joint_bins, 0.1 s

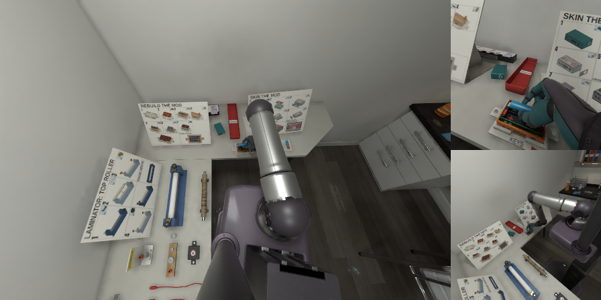R joints -16 88 -21 97 -34 -72 54, 520 116 861, 7 54 -84, 96 19 21, 5, tips 16 32 124, 16 61 126, 7 44 66, -10 42 58, -22 41 53. Torso joints 904. Base. Camera 5 164 1769, 45 7 -89, 16 -99 0

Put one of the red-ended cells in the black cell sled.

128 128 128 128 128 128 128 0 128 128 128 128 129 129 128 128 128 128 128 128 128 128 128 128 128 128 128
